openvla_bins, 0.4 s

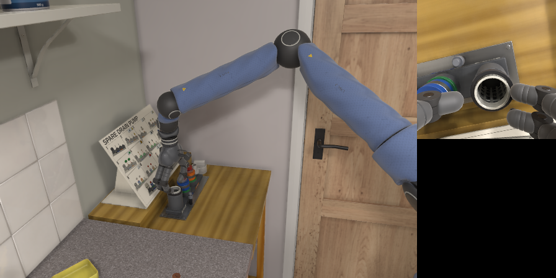R -131 178 1308, 5 91 42, -54 38 -75, 51, tips 0 -38 164, 15 36 165, -15 35 161. Base. Camera 795, -4 -91 -40

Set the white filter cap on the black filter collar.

143 84 173 119 106 120 90 128 128 128 128 129 128 128 130 131 128 128 128
